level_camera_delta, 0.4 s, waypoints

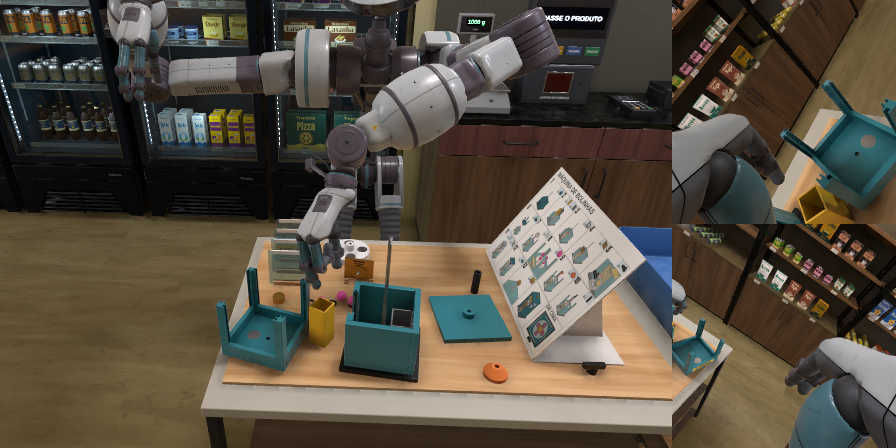R -427 287 1123, 0 100 0, -2 0 -100, 119, tips 21 -14 152, 30 130 154, 6 130 155. L -12 582 817, 17 98 -9, 51 -1 86, 36, tips 21 -19 153, 21 -97 154, 9 -54 93. Base. Camera 764, 1 50 87, 100 -1 0

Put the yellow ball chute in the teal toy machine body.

R501500500t500500500 L500530500499504500501t500500500i500501500m500500500 B500500500
